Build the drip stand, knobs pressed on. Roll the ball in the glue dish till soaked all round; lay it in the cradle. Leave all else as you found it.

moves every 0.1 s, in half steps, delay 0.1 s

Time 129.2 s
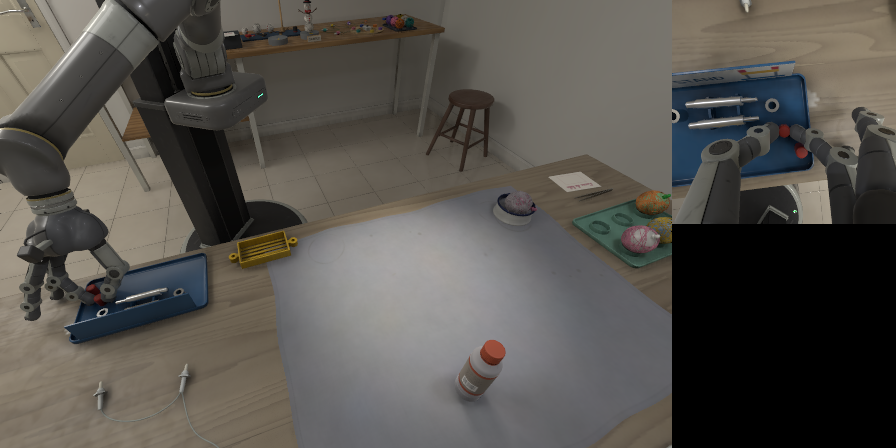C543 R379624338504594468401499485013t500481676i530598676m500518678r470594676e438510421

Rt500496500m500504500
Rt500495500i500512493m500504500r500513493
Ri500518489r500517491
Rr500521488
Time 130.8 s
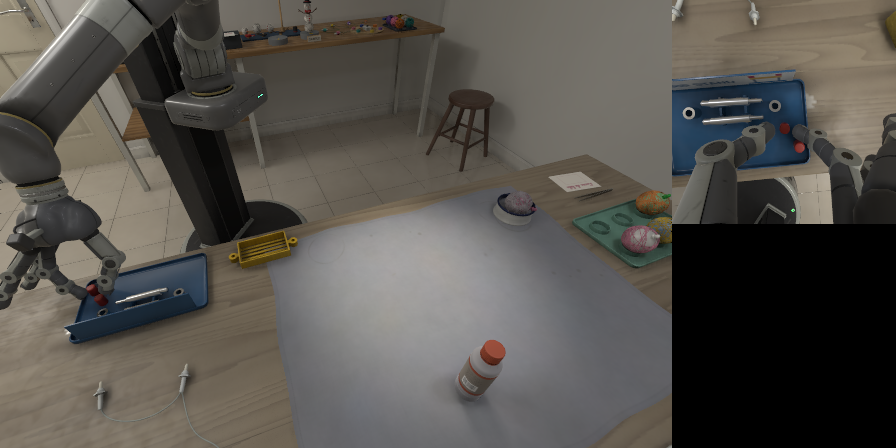C543 R380618338508594466402501479019t500477676i530624657m500520678r470623659e436505423

R504502499490472491500t500501500m500499500
R504502499489468490500t500504499i500498502m500494498r500501499
R503500499489468488500t500503500i500501500m500498500r500502498
R506502500489468488500t500504499i500499501m500494498r500501499
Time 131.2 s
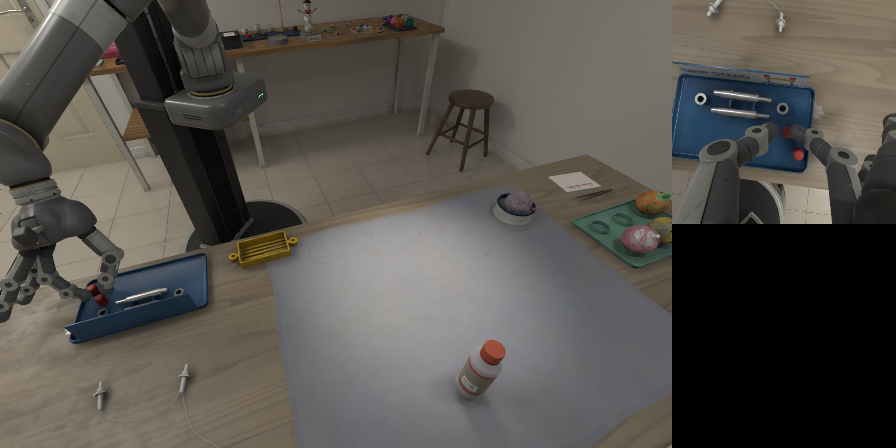C543 R381618338523590463410505457011t500481676i530624657m500515677r470622659e424502421

R504502499489466488500t500508497i500493505m500489496r500498502
R505500497489466488500t500500501i500500499m500501500r500504497
R503502497489468488500t500499501m500504502
R504502499489468488500i500506495r500504496
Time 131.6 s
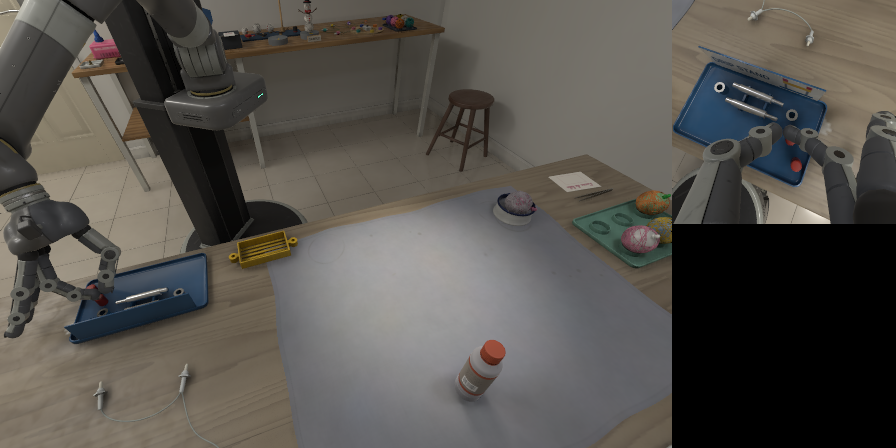C543 R383618337540584464424508435005t500484675i530618663m500512677r470623658e412502419

R505502497489466488500
R505502497489466488500i500505496
R505502497489468488500i500505496
R505502497489468490500i500504496
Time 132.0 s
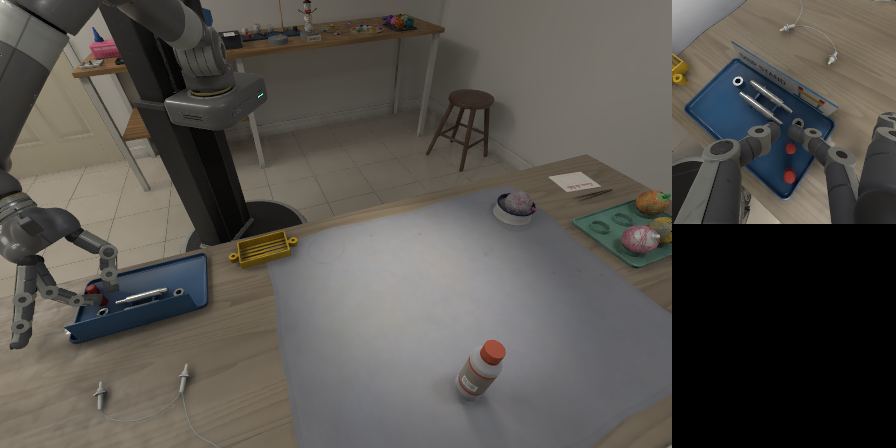C543 R384619337555577469444507418009t500483676i530623659m500515678r470625657e400506416

R505502497489466490500
R505504497489466488500i500503498
R503504497489468488500i500504496
R505502497491468489500i500503497
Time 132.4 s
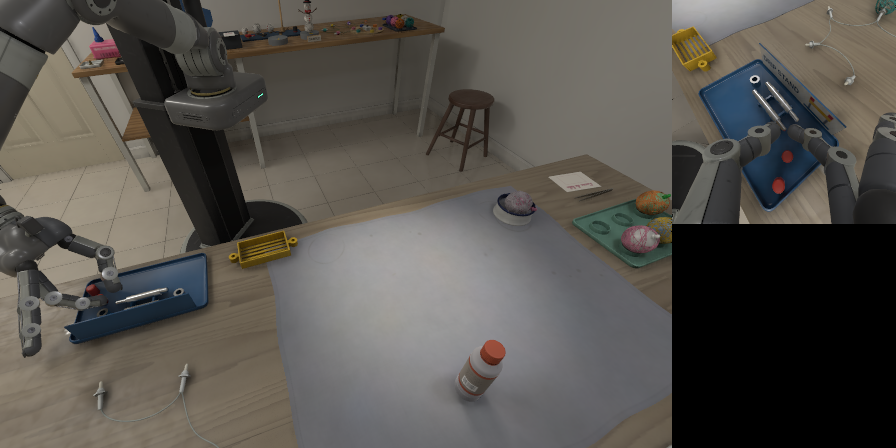C543 R386619336568570478467503405009t500483676i530623658m500515678r470625657e390513413

R508500496491468489500
R506502496489466488500
R506504496489468488500
R506504496490470491500
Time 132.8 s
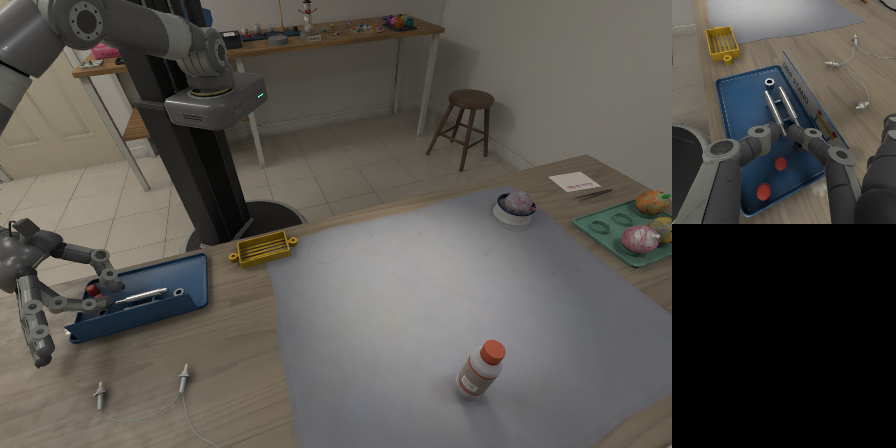C543 R387619336577563492492497400009t500483676i530625657m500515678r470625656e381522410

R505502497490474491500
R505500497492478491500
R504500499496484494500
R504500499497488497500
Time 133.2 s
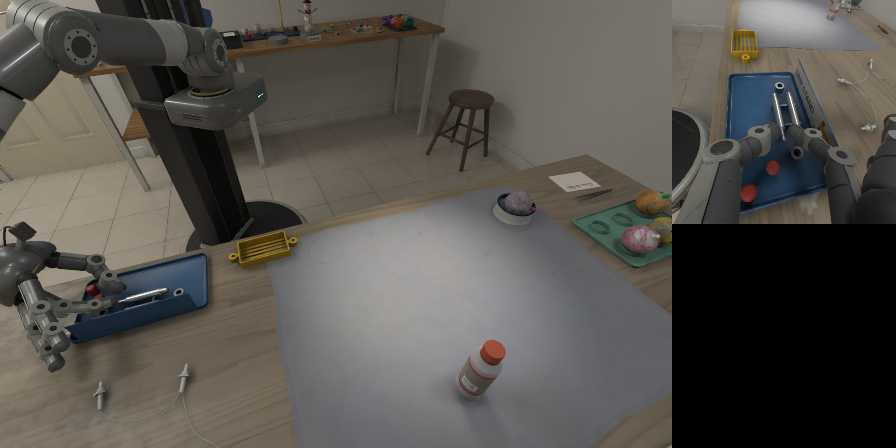C543 R389620335581558502509491401009t500483676i530625657m500515678r470625656e376531408

R503502499497492497500
R501500498499496497500
R500500500
hold
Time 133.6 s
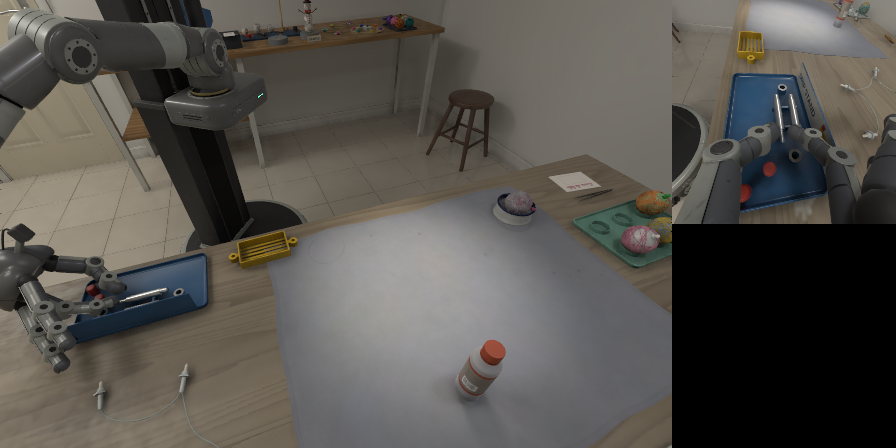C543 R389620335582557505513490401009t500483676i530625657m500515678r470625656e374534408

hold
R500510500
R500518500
R500522500
R500518500e504514495
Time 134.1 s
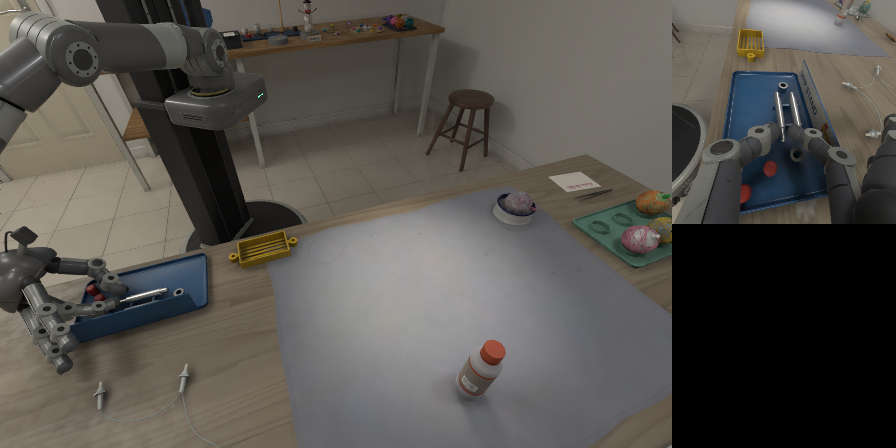C543 R389622335582557505513490401009t500483676i530625657m500515678r470625656e374536407

R500514500e506512496
R502512501
hold
hold
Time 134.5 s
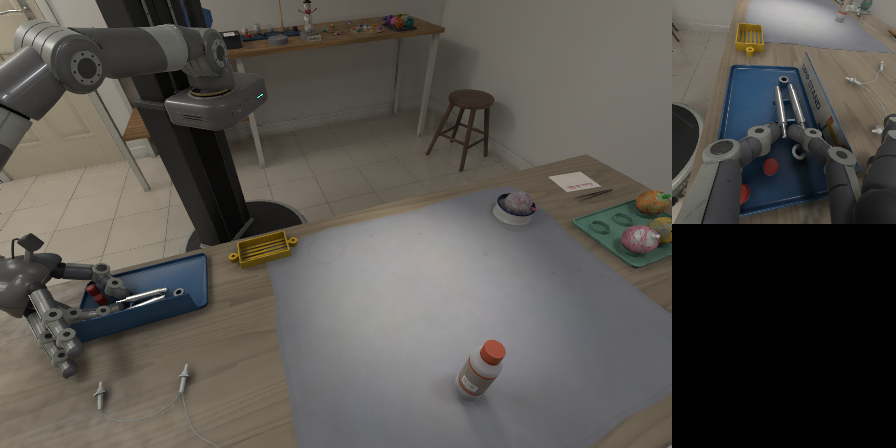C543 R389625335582557505513490401009t500483676i530625657m500515678r470625656e375538407

Rt500504500m500495500
hold
Rt500505500m500495500
R501504498t500505500m500500499
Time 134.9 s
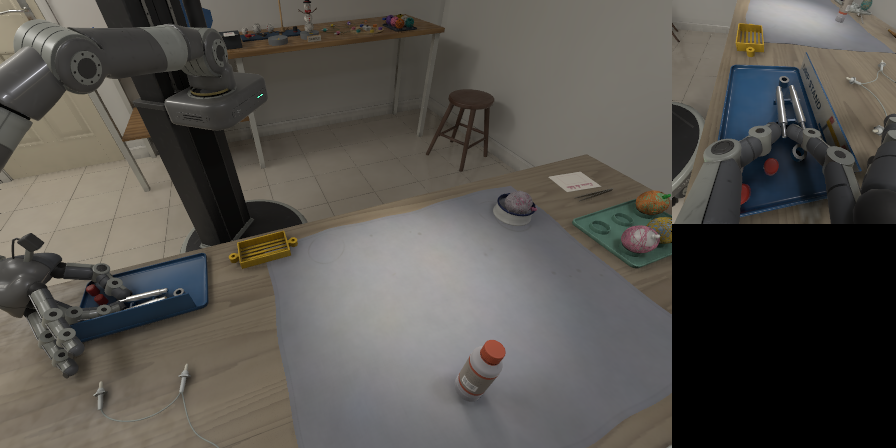C543 R389625335582557505513490401005t500484676i530625657m500513679r470625656e375538407

Rt500506499m500500499
Rt500504498m500495498r500499501
Rt500508496i500495504m500486495r500495505
Rt500512494i500493506m500479491r500493506
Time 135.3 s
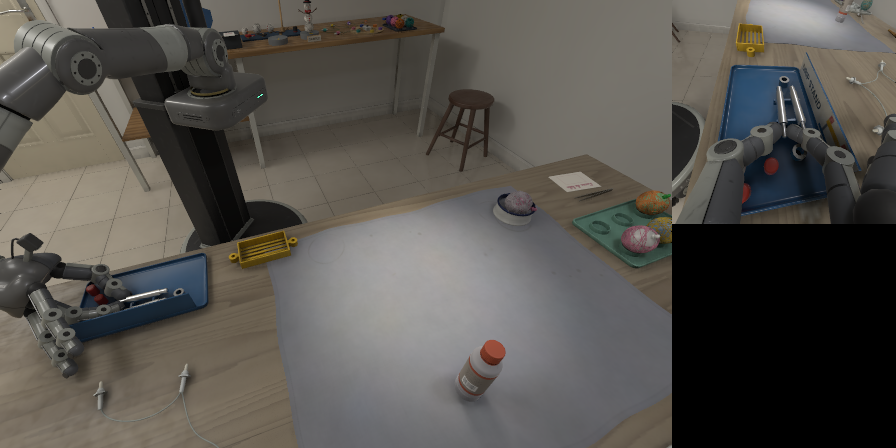C543 R389625335582557505513490401004t500485676i530625657m500512678r470625657e375538407

Rt500514494i500493506m500479491r500493506
Rt500514494i500492506r500492506
Ri500492506r500492506
Ri500492506r500492506
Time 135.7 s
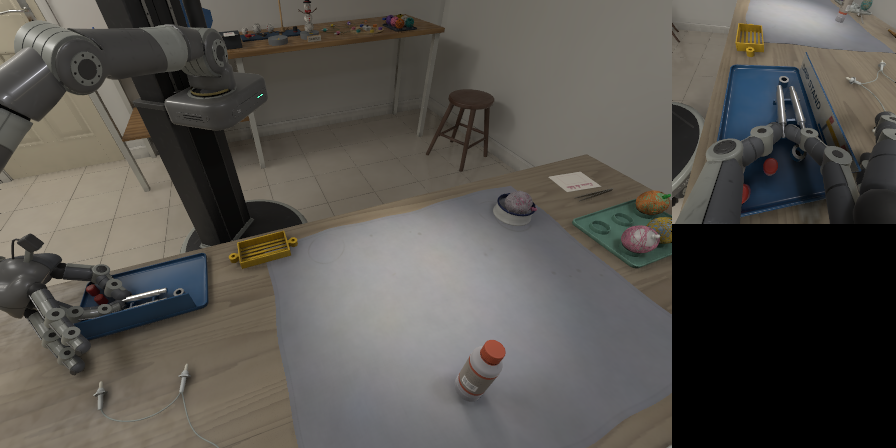C543 R389625335582557505513490401001t500486676i530616664m500510678r470616664e375538407

Ri500492505r500492505
R502500501499500504500i500492505m500481491r500492505
R502498501497500508500i500492505r500492505
R502492501497500514500i500492505r500492505
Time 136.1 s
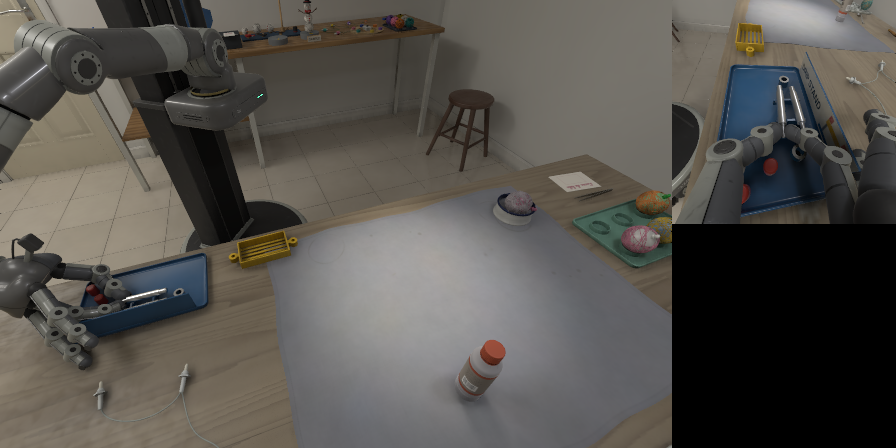C543 R389625335581558505513490401000t500486676i530606670m500510678r470607670e376536407

R504488501496500520500t500510496i500492504m500487495
R508484503494500523500
R509482503492500529500t500506498i500496502m500492497
R510478501491498533500t500507497i500496501m500489495r500499500
